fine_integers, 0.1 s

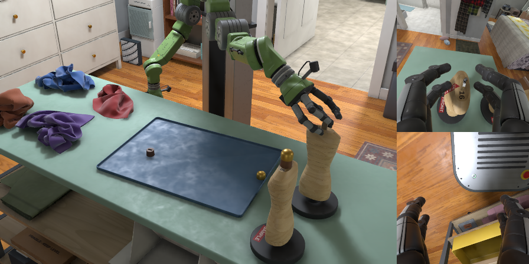R 179 -182 511, 0 0 -100, 0 100 0, 126, tips 18 -74 147, 18 74 147, -18 74 147, -18 -74 147. L 227 961 1047, -26 82 -52, 90 39 17, 42, tips 18 29 147, 18 -29 147, -18 -29 146, -18 29 147. Base. Camera 1008 1644 1627, -43 -73 -52, -86 51 -1
17905,-18239,51124,-1,-31404,14,12610,1843,-7387,14666,1842,7366,14673,-1842,7366,14673,-1842,-7370,14671,22702,96108,104707,-11376,-19268,-8452,4171,1842,2896,14684,1842,-2875,14676,-1842,-2867,14635,-1842,2916,14669,0,0,0

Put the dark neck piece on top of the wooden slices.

17910,-18224,51132,-2,-31406,-6,12610,1842,-7381,14668,1842,7362,14675,-1842,7362,14675,-1842,-7362,14674,22843,96129,104677,-11602,-19071,-7946,4185,1842,2904,14681,1842,-2891,14671,-1842,-2879,14629,-1842,2972,14629,2,0,-1
